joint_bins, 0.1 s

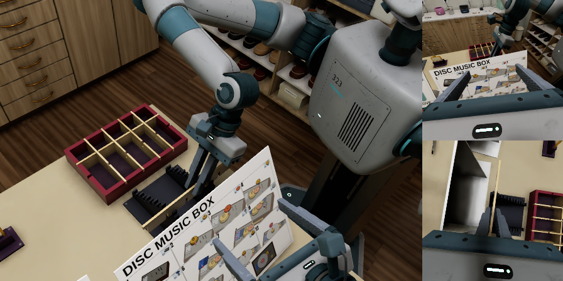R joints 109 25 -97 127 -99 79 88, 528 -26 176, 39 12 -91, 29 -96 0, 15. L joints 59 46 -19 113 -63 88 -17, 518 174 320, 1 -86 -51, -99 -8 11, 128. Torso joints 635. Camera 759 383 906, -35 -54 -77, -88 47 7

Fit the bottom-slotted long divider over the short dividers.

127 128 127 128 127 128 129 30 128 128 128 128 128 128 128 255 128
